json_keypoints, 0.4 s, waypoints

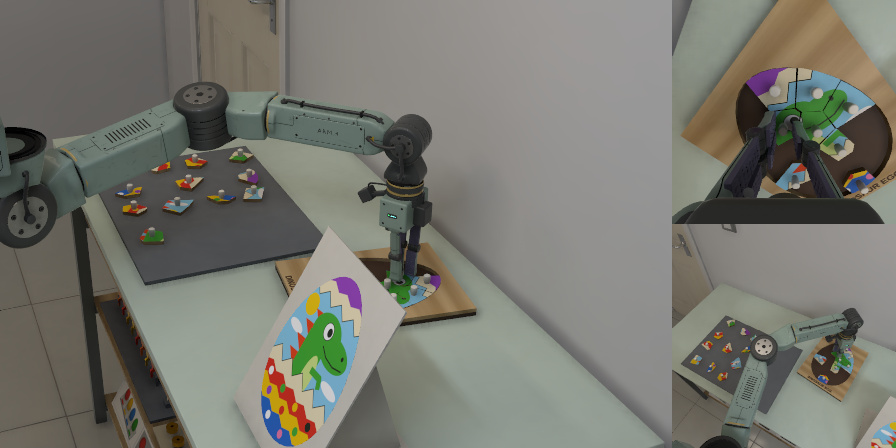R 852 -137 857, 0 0 -100, -81 -59 0, 20. Base. Camera 126 -1505 1766, 35 81 -47, 92 -39 2
{"arm": {"points": [851.8, -137.2, 977.4, 868.1, -125.4, 857.4, 835.3, -149.2, 857.4]}, "base": [0.0, 0.0, 0.000]}

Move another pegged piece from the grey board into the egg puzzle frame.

{"arm": {"points": [849.4, -127.8, 1006.3, 869.0, -113.9, 886.3, 829.4, -141.7, 886.4]}}
